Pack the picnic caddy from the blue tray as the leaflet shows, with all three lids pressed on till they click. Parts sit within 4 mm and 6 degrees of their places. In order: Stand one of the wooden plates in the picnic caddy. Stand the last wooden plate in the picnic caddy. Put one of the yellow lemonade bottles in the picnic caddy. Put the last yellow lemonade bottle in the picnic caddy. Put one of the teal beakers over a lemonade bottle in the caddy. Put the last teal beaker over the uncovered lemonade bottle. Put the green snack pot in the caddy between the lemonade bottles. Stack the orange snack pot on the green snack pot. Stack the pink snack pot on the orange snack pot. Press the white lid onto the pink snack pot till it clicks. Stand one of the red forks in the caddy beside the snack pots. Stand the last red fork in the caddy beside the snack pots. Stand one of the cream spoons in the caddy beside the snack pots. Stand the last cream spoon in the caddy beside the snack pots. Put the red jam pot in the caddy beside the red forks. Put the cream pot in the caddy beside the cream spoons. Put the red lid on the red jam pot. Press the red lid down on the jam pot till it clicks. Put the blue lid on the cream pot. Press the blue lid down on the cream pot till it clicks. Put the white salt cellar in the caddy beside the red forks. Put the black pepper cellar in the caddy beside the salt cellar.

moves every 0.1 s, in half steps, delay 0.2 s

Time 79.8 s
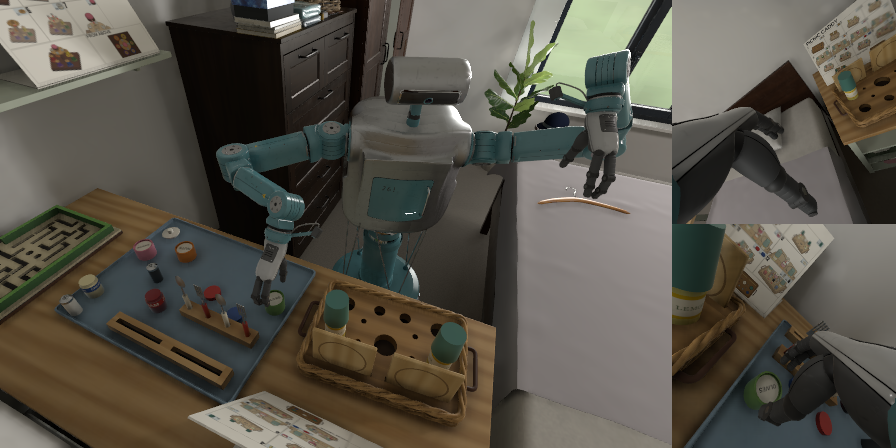C541 R470671383500600500457500409068t515505624i521588625m504588625e434627463 L642594409500600500502500600096t515512623i521394624m504394625e689595459

R498540499t500503500i500498500m500499500
R498544499t501514499i499492499m500496499
R500538500t500503500i500496500m500496500
R500522500t500504500i500496500m500495500
R500508500t500499500i500499500m500499500
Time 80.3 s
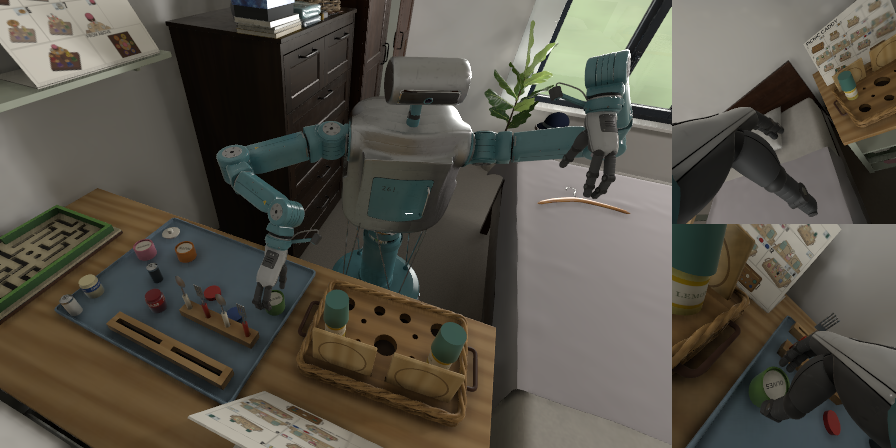C541 R470678383500600500457500410052t515515624i521580625m504583625e434629463 L642594408500600500503500600096t515512623i521394624m504394625e689595459

Rt501514498i500492499m500497499
Rt502526494i499484497m500493498
R500498500t502530493i499481497m500492498
R500482500t502524495i499484498m500493499
R500462500t501519496i500485498
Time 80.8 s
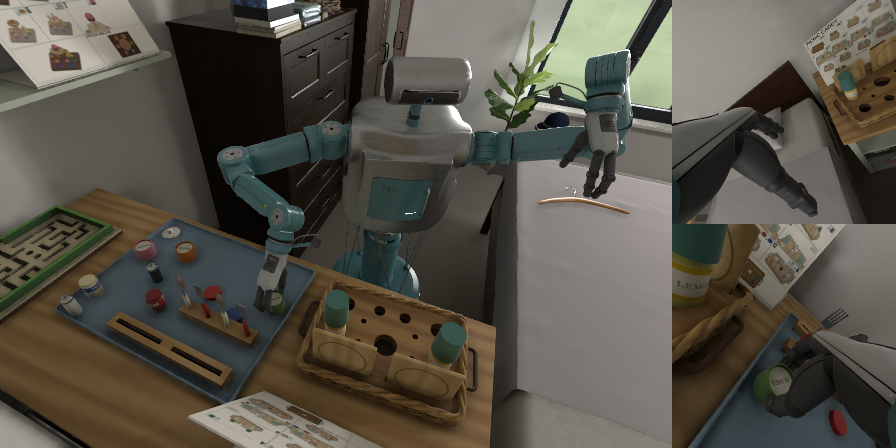C541 R470680383500600500457500410045t515519624i521579625m504579625e434629463 L642594409500600500503500600096t515512623i521394624m504394625e689595459

R501436498t501513498i500489499m500495500
R501416496t501509499i500491499m500497500
R508400488500502500500t500506500i499493500m500498500e507470477
R514396477t500505500i500495500m500499500e517468459
R524404457500504500500t500504500i500496500e530472438
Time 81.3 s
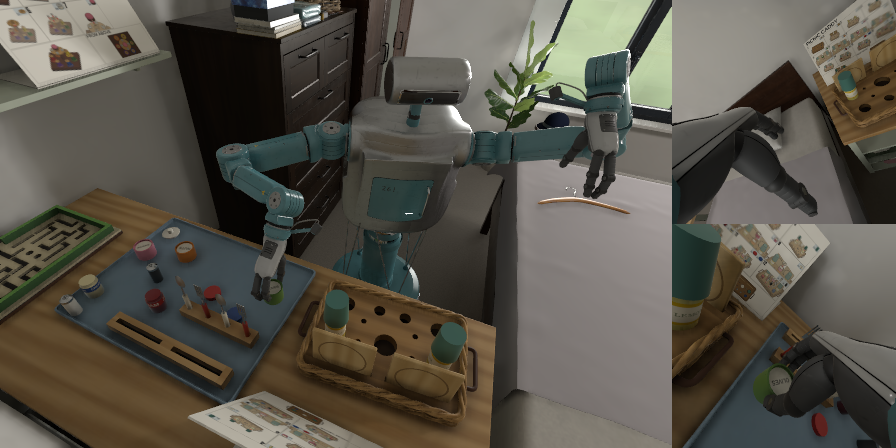C541 R471662382500600500457500410047t515517624i521578625m504579625e435625461 L642594409500600500503500600096t515512623i521394624m504394625e689595459

R534420437500504500500t501504499i500497499e544476422
R544438422499506502500t501503499i500498499m500500499e560476410
R551454413499508502500e570476411
R556466411500510500500t500505500i499497500
R561474412500510500500t500510499i499494500m501498500
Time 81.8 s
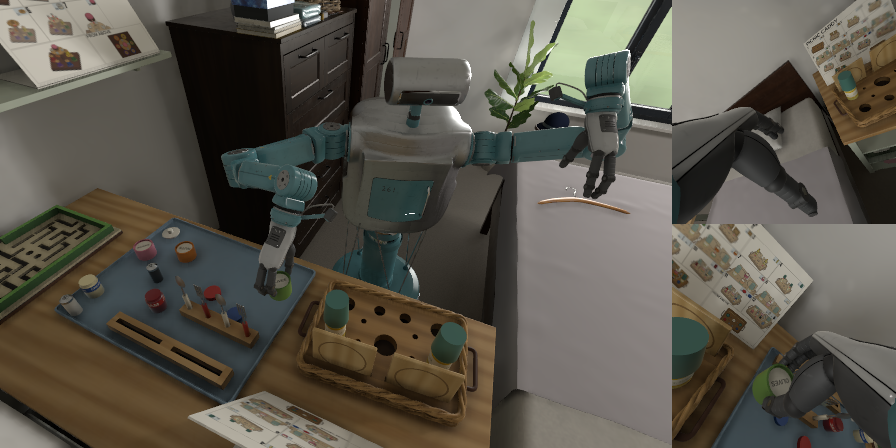C541 R481642365500600500453500412049t516515624i521579625m504580625e448618440 L642594408500600500502500600096t515512623i521394624m504394625e689595459

R575476423497510501500t501515498i499490499m501496500
R587476437497510501500t501516497i500488498m500495499
R597474457497510501500t501514498i500489499
R603476478497510501500t501511499i500492499m500497500e591472464
R607478500498510499500t500508499i500494499m500498500e584472472
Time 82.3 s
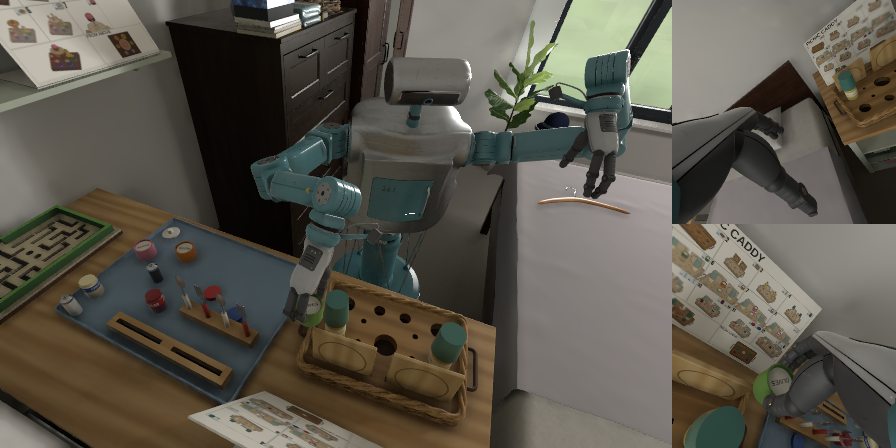C541 R502635347500600501445501417046t515517624i521578625m504579625e474611423 L642594408500600500502500600096t515512623i521394624m504394625e689595459

R608482515498510499500t500506499i500495499m500499500e578480480
R608492524498510499500t500504500i500496500e571480487
R603510526500508500500t500504500i499497500m501500500e566482491
R591540523500506500500e554490494
R572570519500504500500t501506499i500496499m500499500e538518491
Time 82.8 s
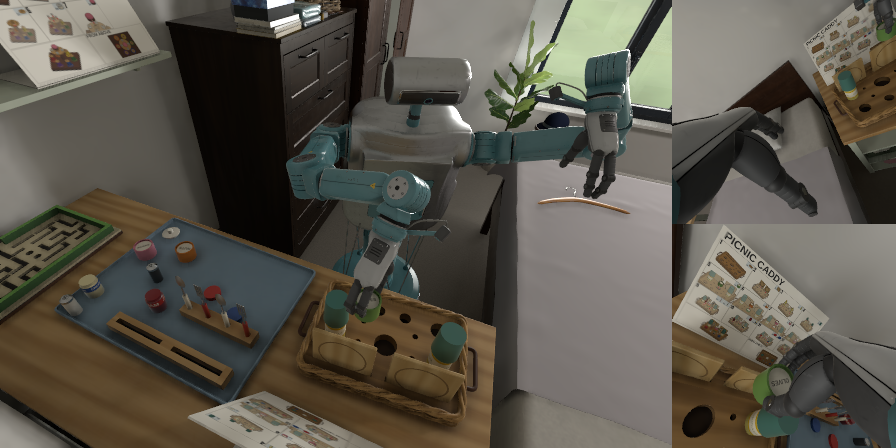C541 R531632351500600500437500422048t515516625i521579625m504579625e495605418 L642594409500600500502500600096t515512623i521394624m504394625e689595459

R544592512t501508499i500495500e518544489
R521606507501502498500m500498500e501554492
R506604502t501509499i500493500e493552496
R500598500t501508499e492550498
R500580500t501507499i499494499
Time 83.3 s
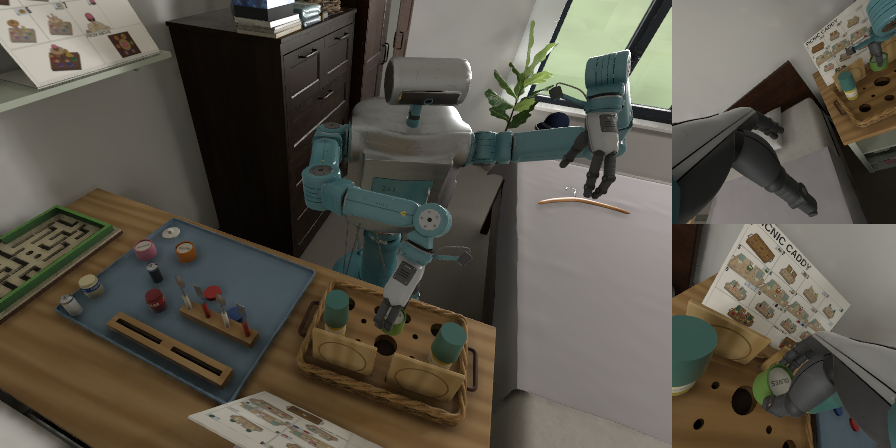C541 R542656354500600500435500424048t516516624i521579626m504579625e499615416 L642594409500600500503500600096t515512623i521394624m504394625e689595459

R500558500t500506499i499496499
R499530502t500505499m500499499
Rt500504500i500497500
Rt500507500i500495500m500499500
Rt501510499i500493499m500498500
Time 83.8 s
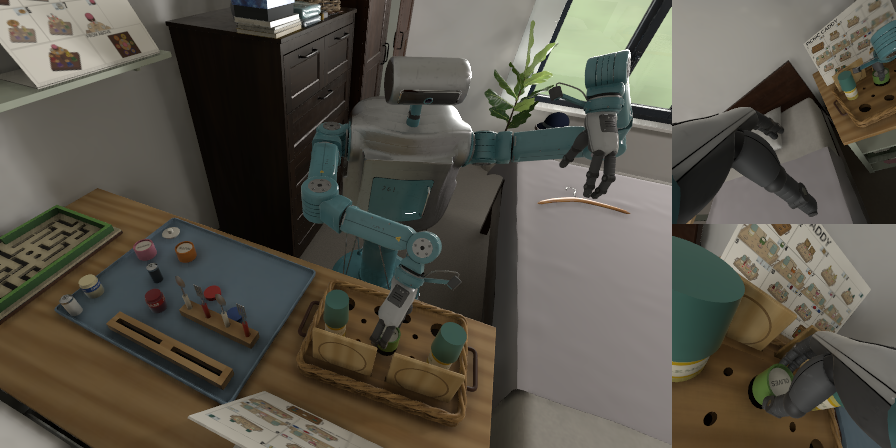C541 R542670354500600500435500424048t516516624i521579625m504579625e498622416 L642594409500600500503500600096t515512623i521394624m504394625e689595459

Rt501511499i500492499m500497500
Rt501509499i500493499
R498504499t500507499i500495499m500499500
R498512499t500505499i499496499
R498518499t500504500i499497500
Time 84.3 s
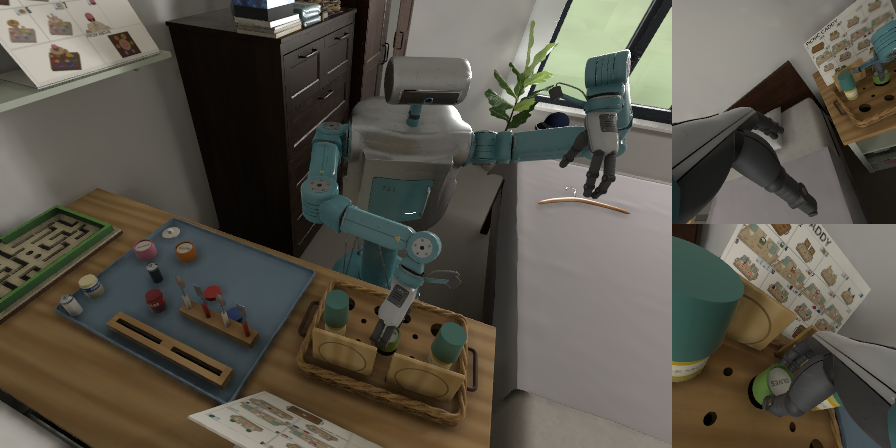C541 R541670354500600500435500424047t516516625i521578625m504579625e498622416 L642594409500600500503500600096t515512623i521394624m504394625e689595459

R498518499
R498520499t501507500i500495500
R500524500t501508499
R500526500t500507499
R500526500t500505499i500496499
